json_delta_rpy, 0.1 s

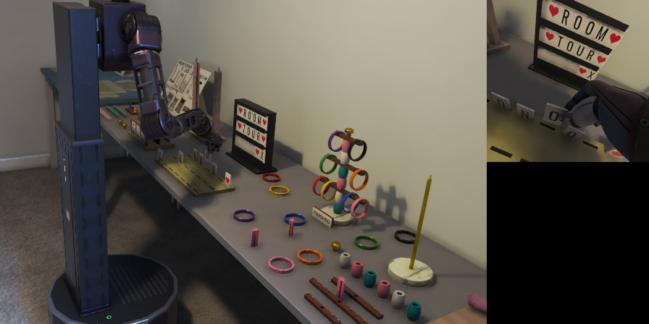R 369 -92 85, 3 34 -94, 100 -9 0, 0, tips 12 34 104, 13 46 106, 6 36 58, -8 34 51, -18 33 47. Base. Camera -499 -1739 738, 49 80 -35, 86 -51 6

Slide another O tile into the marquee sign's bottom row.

{"arm": {"position": {"x": 11.6, "y": -10.6, "z": 6.0}, "rotation": {"roll": 0.5, "pitch": -0.2, "yaw": -0.6}, "middle": {"middle_x": 0.0, "middle_y": 0.0, "middle_z": -1.7}, "ring": {"ring_x": 0.0, "ring_y": -0.1, "ring_z": -1.6}, "little": {"little_x": -0.4, "little_y": 0.0, "little_z": -1.6}}}
